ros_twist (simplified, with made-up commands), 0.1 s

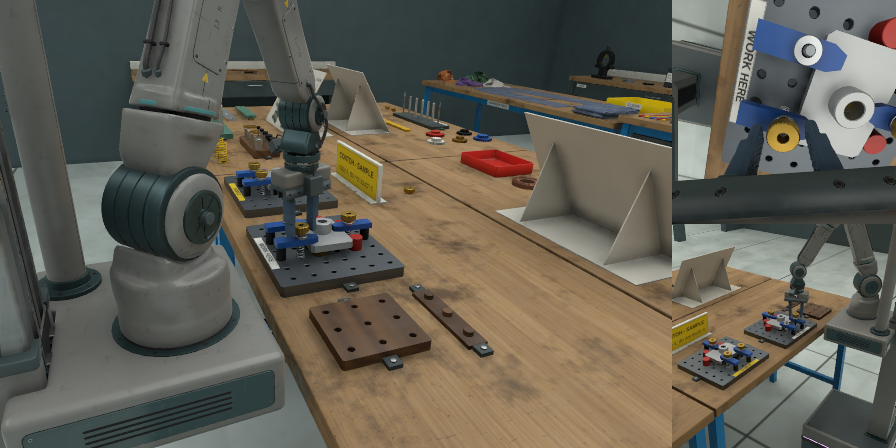R 324 222 87, 0 0 -100, 95 32 0, 42. Base. Camera 10 -590 460, 40 83 -39, 91 -42 3

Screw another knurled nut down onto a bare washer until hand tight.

twist: {linear: {x: 0.004, y: 0.003, z: -0.003}, angular: {x: 0.00, y: 0.01, z: 1.73}}
gripper: {position: 0.042}
cmd_vel: {linear: {x: 0.000, y: 0.000}, angular: {z: 0.00}}
